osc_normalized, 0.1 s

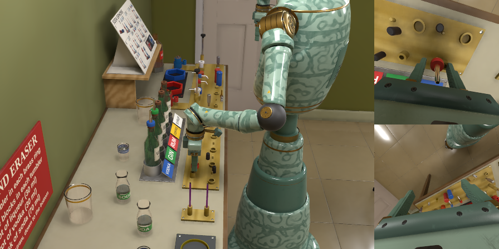R 255 -417 293, -1 0 -100, -1 100 0, 110. L 242 426 43, 0 0 -100, -34 94 0, 47. Base. Camera -300 1708 1011, 36 -79 -50, -91 -41 1

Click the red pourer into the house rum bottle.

[0.000, 0.000, 0.000, 0.000, 0.000, 0.000, -1.00, 0.001, 0.001, -0.004, 0.000, 0.000, 0.000, 0.87, 0.000, 0.000, 0.000]
